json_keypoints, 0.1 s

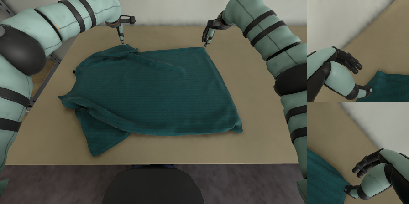R 788 -268 49, 1 1 -100, 100 0 1, 27, tips 13 20 104, 18 59 105, 4 60 105. L 813 165 54, 8 2 -100, -97 -22 -8, 36, tips 13 -15 104, 18 -64 105, 4 -64 105. Base. Head 0 40. Camera 259 0 360, 49 0 -87, 0 -100 0
{"right": {"points": [786.7, -269.0, 169.0, 764.6, -268.3, 48.7, 812.0, -268.3, 49.3], "thumb": [12.9, 19.5, 104.1], "index": [17.8, 59.5, 105.5], "middle": [3.6, 59.7, 105.4]}, "left": {"points": [803.3, 162.7, 174.1, 786.0, 158.8, 52.1, 840.2, 171.1, 56.8], "thumb": [13.0, -15.2, 103.9], "index": [17.8, -63.6, 104.9], "middle": [3.7, -63.6, 105.1]}, "base": [0.0, 0.0, 0.000], "head": [0.000, 0.698]}

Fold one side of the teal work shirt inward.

{"right": {"points": [791.0, -269.7, 154.9, 767.4, -268.9, 34.8, 815.2, -268.9, 35.0], "thumb": [13.1, 19.3, 104.1], "index": [17.7, 59.3, 105.9], "middle": [2.7, 59.5, 105.0]}, "left": {"points": [811.4, 160.6, 157.4, 790.8, 155.9, 36.0, 844.8, 170.7, 39.2], "thumb": [13.1, -15.0, 103.9], "index": [17.7, -63.7, 104.9], "middle": [3.8, -63.8, 105.2]}}
